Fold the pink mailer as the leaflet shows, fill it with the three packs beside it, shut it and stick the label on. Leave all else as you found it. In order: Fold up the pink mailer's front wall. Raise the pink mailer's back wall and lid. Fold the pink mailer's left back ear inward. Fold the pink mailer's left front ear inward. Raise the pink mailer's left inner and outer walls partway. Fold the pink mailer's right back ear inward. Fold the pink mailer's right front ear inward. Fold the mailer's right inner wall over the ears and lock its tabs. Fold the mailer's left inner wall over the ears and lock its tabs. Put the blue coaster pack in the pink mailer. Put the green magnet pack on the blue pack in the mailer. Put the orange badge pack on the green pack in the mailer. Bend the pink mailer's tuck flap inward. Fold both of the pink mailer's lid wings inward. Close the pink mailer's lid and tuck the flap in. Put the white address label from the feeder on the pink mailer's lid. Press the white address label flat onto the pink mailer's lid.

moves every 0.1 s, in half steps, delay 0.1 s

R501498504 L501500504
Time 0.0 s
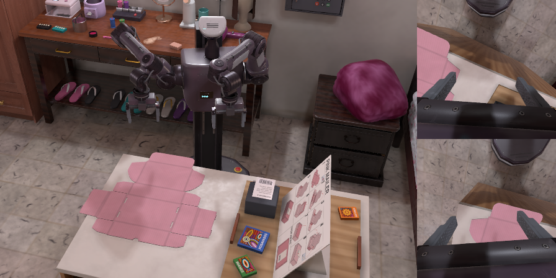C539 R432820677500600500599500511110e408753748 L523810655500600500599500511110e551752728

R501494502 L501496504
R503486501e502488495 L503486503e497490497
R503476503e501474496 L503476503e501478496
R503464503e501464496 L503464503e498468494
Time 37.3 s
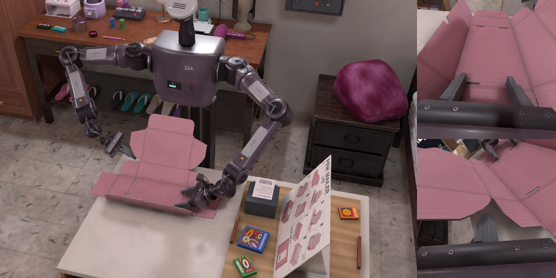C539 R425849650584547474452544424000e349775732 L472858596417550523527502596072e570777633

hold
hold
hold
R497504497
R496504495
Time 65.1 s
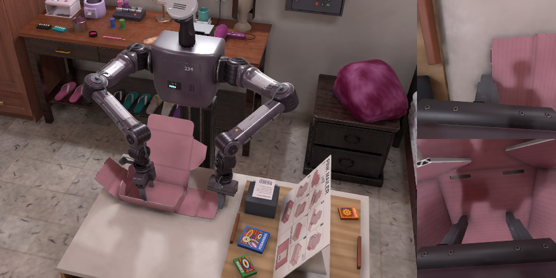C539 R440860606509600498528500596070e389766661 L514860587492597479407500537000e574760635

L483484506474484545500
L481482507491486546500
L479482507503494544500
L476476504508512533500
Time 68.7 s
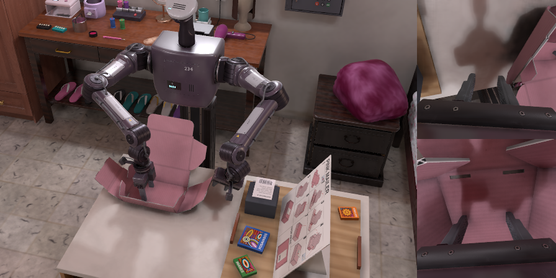C539 R440860606509600497528500596070e389766661 L513842599472584547408463510040e563754630

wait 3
L498500501
hold
hold
R498482501
R494438502499502498508
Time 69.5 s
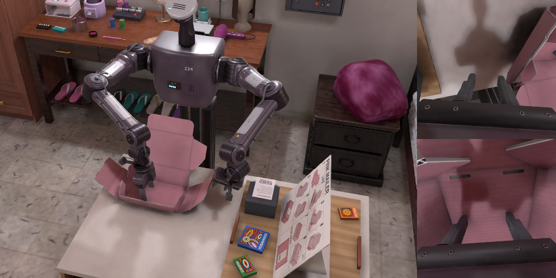C539 R440860606509600498527500596070e389766661 L513842599472584547408463510040e563754630

R486406507496502495500e471448521
R473404518495500493519e462442531 L499496509500500500500
R453428528498500494500e454460538
R435454532498500494526e446480545
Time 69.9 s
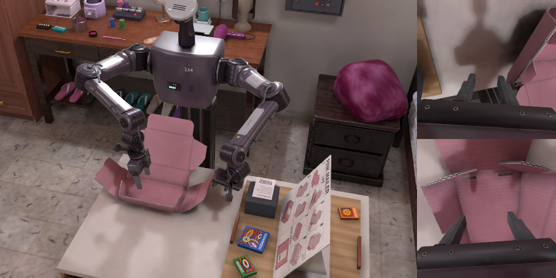C539 R436841608512599496528501596082e382757666 L513842598472584547408463510040e563754630

R420476533500500494500e439492554
R416490532500498494505
R446498521
hold
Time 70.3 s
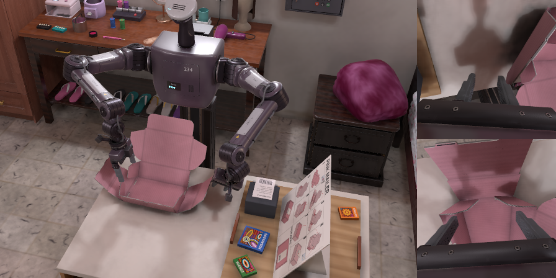C539 R419837614516598495528500596106e369754678 L513842598472584547408463510040e563754630

hold
hold
hold
hold
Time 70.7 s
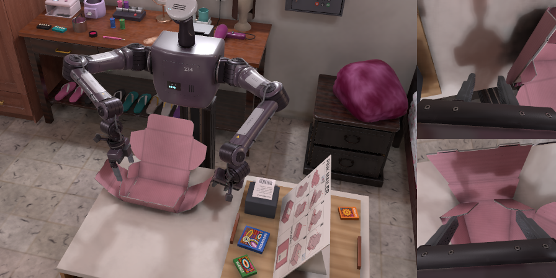C539 R419837615516599495528500596106e367754680 L513842598472584547408463510040e563754630

hold
L499498504
R499498504
R500496506
